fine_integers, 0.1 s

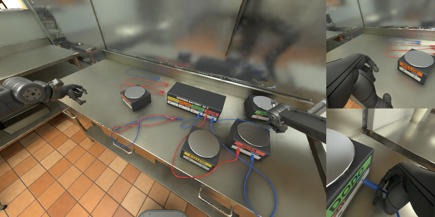R 538 -610 21, 43 -1 -90, -32 -94 -14, 0, tips 15 30 90, 16 46 92, 6 36 62, -8 34 55, -18 33 50. L 561 362 209, 20 -51 -84, -94 -34 -2, 34, tips 13 -7 93, 13 -71 94, 5 -37 62, -8 -34 55, -18 -33 50. Base. Head 0 45. Camera 135 0 564, 71 0 -71, 0 -100 0
53819,-60958,2098,-29526,5282,-6666,0,1462,3029,9027,1602,4568,9160,560,3614,6189,-807,3360,5522,-1768,3288,4951,56149,36159,20890,22405,-15891,6820,3374,1262,-748,9251,1323,-7082,9365,491,-3684,6203,-833,-3382,5542,-1823,-3288,5035,0,0,0,-9,7845

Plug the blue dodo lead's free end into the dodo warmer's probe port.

53954,-61017,2101,-29528,5281,-6663,0,1552,4085,8537,1767,3513,8581,560,3613,5940,-808,3360,5272,-1717,3288,4753,56141,36161,20893,22404,-15888,6814,3387,1316,-764,9257,1325,-7078,9368,489,-3684,6212,-835,-3362,5464,-1809,-3289,5041,1,0,0,-25,7850
